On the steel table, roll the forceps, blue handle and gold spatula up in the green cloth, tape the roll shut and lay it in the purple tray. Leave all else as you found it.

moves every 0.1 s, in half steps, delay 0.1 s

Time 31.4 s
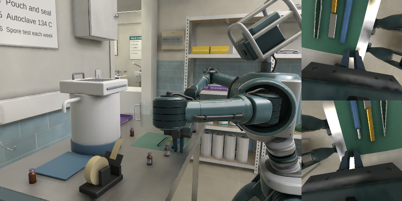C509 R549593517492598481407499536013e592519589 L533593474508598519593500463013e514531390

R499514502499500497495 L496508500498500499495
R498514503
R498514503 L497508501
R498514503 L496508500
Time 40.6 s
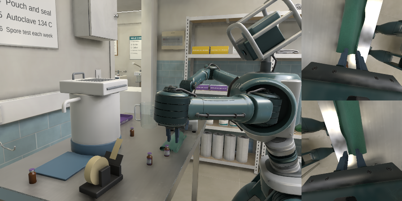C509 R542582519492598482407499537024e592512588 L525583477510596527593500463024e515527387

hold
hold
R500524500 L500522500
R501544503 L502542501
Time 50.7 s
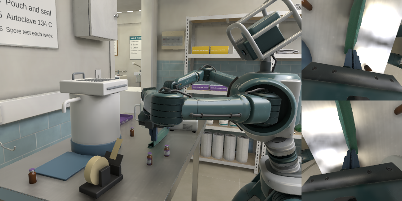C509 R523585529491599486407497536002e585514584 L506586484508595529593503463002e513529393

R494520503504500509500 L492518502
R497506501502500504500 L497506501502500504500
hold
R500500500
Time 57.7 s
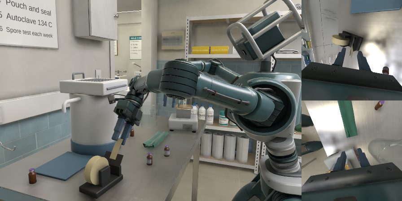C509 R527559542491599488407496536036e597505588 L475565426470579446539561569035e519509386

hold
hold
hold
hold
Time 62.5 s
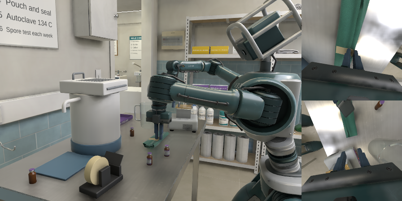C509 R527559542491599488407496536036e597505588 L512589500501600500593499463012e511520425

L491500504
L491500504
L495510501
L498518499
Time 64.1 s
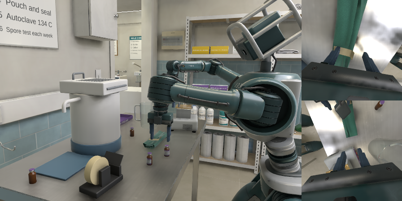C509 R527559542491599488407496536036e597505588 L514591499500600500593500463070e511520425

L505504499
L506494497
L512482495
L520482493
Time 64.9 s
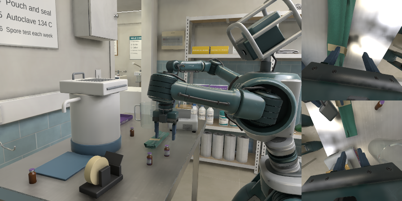C509 R527559542491599488407496536036e597505588 L520588497500600500593500463070e511518423

L505520499
L500514500
hold
hold
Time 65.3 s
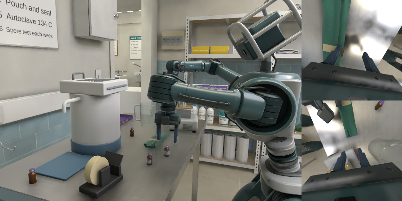C509 R527558542491599488407496536036e597505588 L522590496499600500593501463070e511519422

hold
hold
L504496498
L509486496
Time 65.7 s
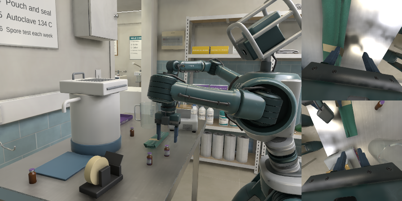C509 R527559542491599488407496536036e597505588 L522590496499600501593501463070e511519422

L517486494e502488497
L524494491e502488497
L518508492
L508516498
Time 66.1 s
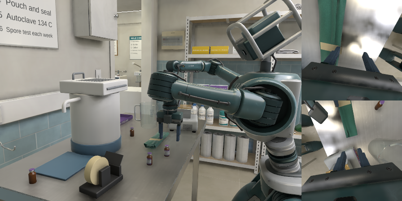C509 R527559542491599488407496536036e597505588 L525588495500600500593500463070e511517422

L500522500
L500520500
L500514500
L500502500
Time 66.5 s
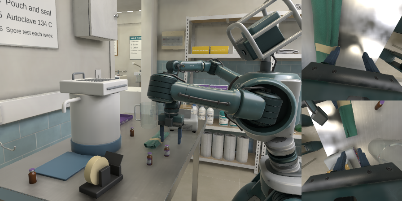C509 R527559542491599488407496536036e597505588 L526592494500600500593500463070e511519422

L503478499
L505454499
L508432498
L509420496
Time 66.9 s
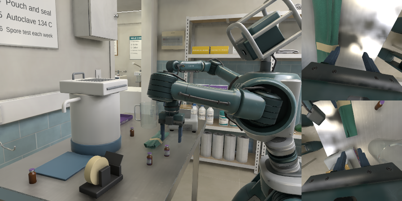C509 R527559542491599488407496536036e597505588 L527588494500600500593500463070e511517421

L509426496
L506440497
L503464499
hold
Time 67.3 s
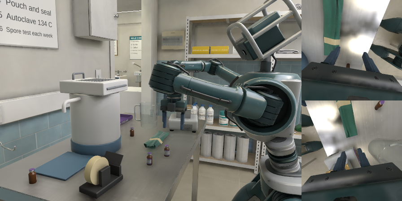C509 R527559542491599488407496536036e597505588 L528573494500600500593500463070e513510420

hold
hold
hold
hold
B499499506
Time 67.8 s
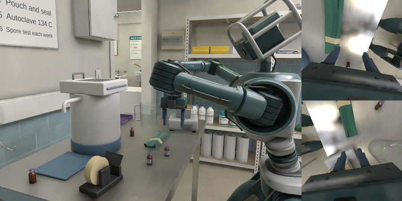C509 R527559542491599488407496536036e597505588 L528571494500600500593500463070e513509419

B499498518
B498497532
B498496545
B498495555
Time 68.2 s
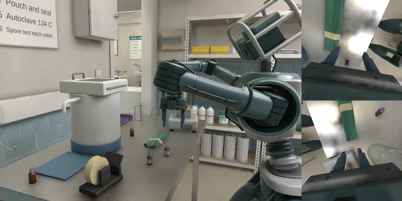C509 R523559537492599487405496530036e592505587 L527571489500600500595500469070e516509415

B498494564
B497493571
B496493576
B496493579
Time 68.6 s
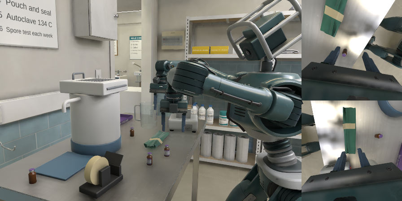C509 R513559519495599486401496511036e572505582 L526571472500600500599500488070e528509399

B497493579
B497492577
L500500500 B497493571
B498494564
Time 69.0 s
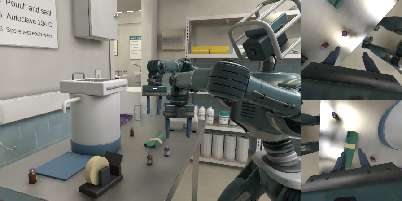C509 R505559496498599485401496489036e549505570 L529571453500600500599500511070e548509382

B498495556
B498496545
B498497533
B499498520
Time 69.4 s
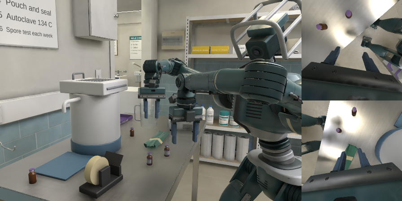C509 R503559479500599485404496474036e534505558 L534571441500600500597500526070e564509373

hold
hold
hold
hold
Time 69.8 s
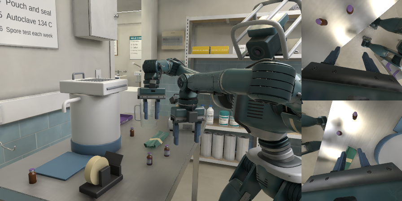C509 R503559477501599485404496471036e531505556 L534571440500600500596500528070e568509372

hold
R508520523502514504508
R516540548506530510500
R526560575508544514500
R530570589510554515500
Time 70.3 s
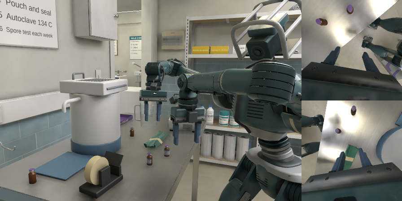C509 R505563482496599487402493481044e533506560 L534571439500600500596500528070e568509372

R533578595513558514500
R534574593515558513500
R528560576513546510500
R520542553510534506500
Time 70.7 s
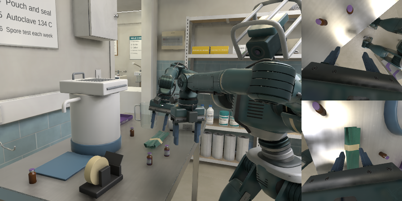C509 R512578501482598500404482519044e540512573 L534571440500600500596500528070e568509372

R512522528e506502506
R504508509503506499500
hold
hold
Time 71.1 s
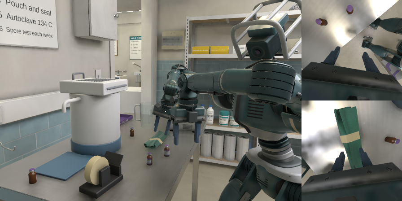C509 R514583508480598507408478533044e542514576 L534571440500600500596500528070e568509372

R500518500500502500500
R500536500502504501500
R500540500
R500530500500502500489
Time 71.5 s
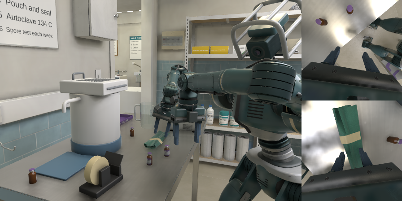C509 R514587508480598508409478535044e541515575 L534571440500600500596500528070e568509372

hold
R499502502500500500483
hold
R499502502499500497490
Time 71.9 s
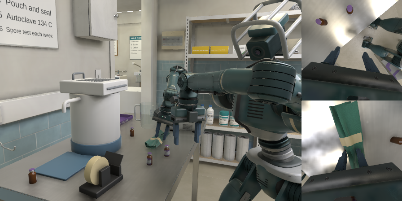C509 R514590508479597508409478535025e540516575 L534571440500600500596500528070e568509372

R499502502498500499490
R499502502500500500492
R499502502501500498492
R499502502
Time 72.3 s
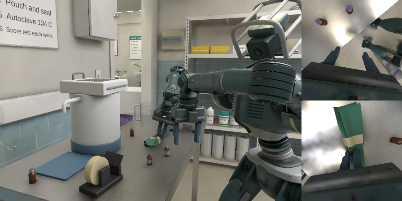C509 R514590508479597507409478535009e540516575 L534571440500600500596500528070e568509372

hold
R499500502
hold
hold
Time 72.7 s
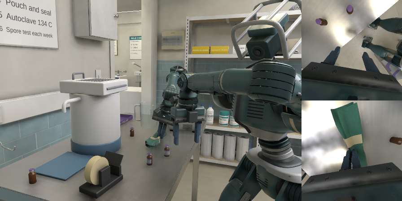C509 R514589508480598508409478535005e540516575 L534571440500600500596500528070e568509372

hold
hold
R498470499
R494436499500498500500
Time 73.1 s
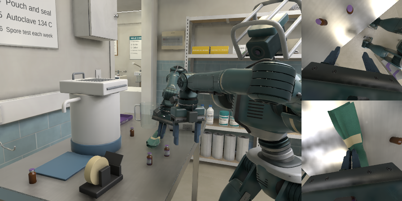C509 R514589508480598508409479535005e540516575 L534571440500600500596500528070e568509372

R491410499499498502495e518468508
R488400505e520462505
R482388511
R479388516
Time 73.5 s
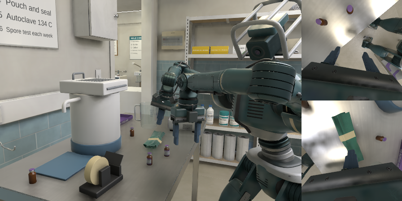C509 R512570509479598508409478535000e544510577 L534571440500600500596500528070e568509372

R487428511
R495474504502500501500
hold
hold
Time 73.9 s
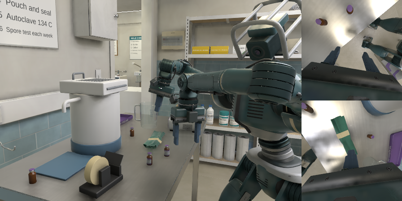C509 R509557511479597508409477535000e546507578 L534571440500600500596500528070e568509372

R501530498499496497540
R504562498498490496540
R504590498499488495540
R505600496499486495533
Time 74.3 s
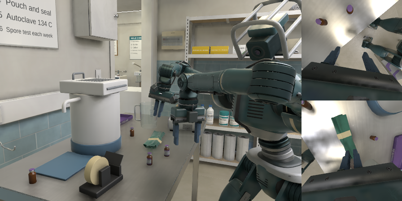C509 R510566510480598506407479531015e546509578 L534571440500600500596500528070e568509372

R505590496499486495500e489526499
R502568497498490496500e492518498
R501536498
R501512498500498500500
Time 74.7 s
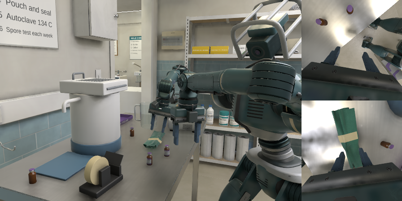C509 R510583510484599504404483523044e543515578 L534571440500600500596500528070e568509372

hold
R500500500
R500504500
R504522500500502500500
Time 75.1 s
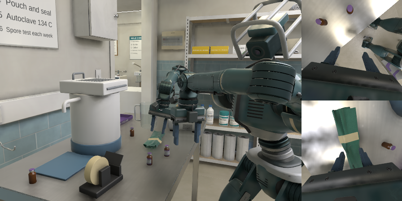C509 R510583509483599504404483522044e543515578 L534571440500600500596500528070e568509372

R508538498
R506540497499502502500
R503534499
R502518501
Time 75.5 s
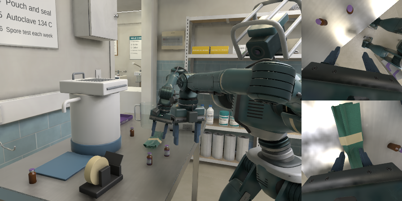C509 R512590509483598504404482524044e542517577 L534571440500600500596500528070e568509372

R503510502501500498500
hold
hold
R502510501499500497492
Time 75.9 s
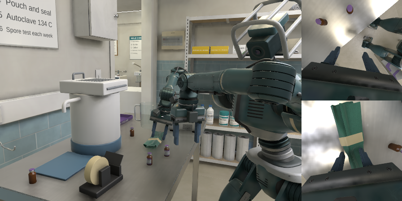C509 R512590509482598504405481524044e542518577 L534571439500600500596500528070e568509372

R499508502
hold
hold
R503510502500500496490
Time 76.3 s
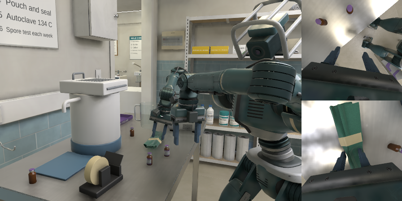C509 R511590509481598504405481524037e542518577 L534571440500600500596500528070e568509372

R503508502500500496490
hold
hold
R502508501501500498494
